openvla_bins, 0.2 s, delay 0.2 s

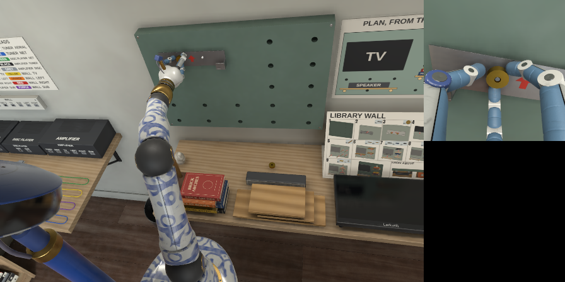R -129 -315 1188, 21 -75 63, 97 25 -2, 30, tips 0 -22 146, 22 13 147, -18 11 147. Base. Camera 1186, -18 -66 -73

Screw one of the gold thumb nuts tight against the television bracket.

128 128 128 128 128 128 45 128 132 127 128 128 128 126 129 128 128 128 128
